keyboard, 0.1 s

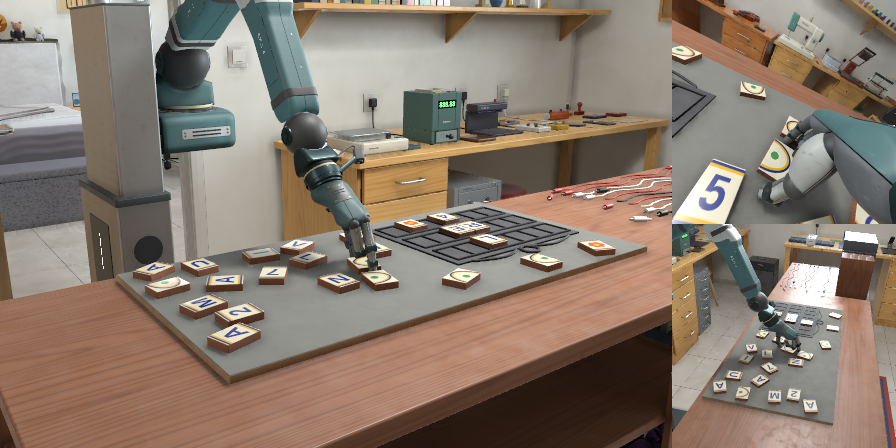R 42 358 1061, 22 97 8, 33 0 -95, 47, tips 16 4 124, 15 89 125, 6 44 74. Base. Camera 384, 0 27 96, 100 1 0

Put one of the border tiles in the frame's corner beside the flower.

> x5 thumb 0 6 0 index 0 -6 0
